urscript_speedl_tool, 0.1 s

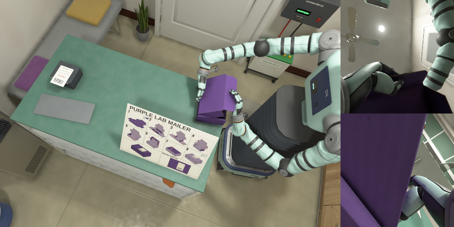R 243 1173 602, -20 94 -27, -10 -30 -95, 81, tips 13 -10 102, 16 89 104, 3 90 105. L 394 1065 559, -50 -5 87, -7 100 2, 0, tips 20 -43 99, 19 -54 106, 3 -55 107. Base. Camera 2101, 7 92 38, 100 -8 0

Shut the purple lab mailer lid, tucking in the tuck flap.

speedl(in_tool([0.000, 0.000, 0.000, 0.00, 0.00, 0.00]), a=5) # right
rq_move(0) # right
set_thumb([-0.002, 0.013, 0.014]) # right
set_index([0.000, 0.000, 0.000]) # right
set_middle([0.000, 0.000, 0.000]) # right
speedl(in_tool([-0.007, 0.025, 0.003, -0.12, 0.01, -0.16]), a=5) # left
rq_move(255) # left
set_thumb([0.007, 0.012, 0.000]) # left
set_index([0.003, -0.036, 0.005]) # left
set_middle([-0.001, -0.021, 0.001]) # left
set_base([0.000, 0.000, 0.00])
